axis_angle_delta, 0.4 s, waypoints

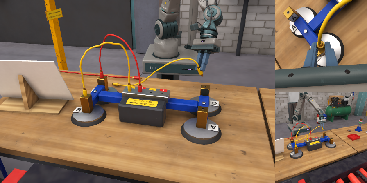R 547 186 171, 56 -18 -81, -62 -74 -27, 15. Base. Camera 1527 136 606, -85 -19 -49, -19 98 -4

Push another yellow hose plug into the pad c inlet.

position: 2.4 2.5 -1.4; rotation: -0.92 -0.26 0.29 22.4; gripper: 0.0
base: 0.0 0.0 0.0
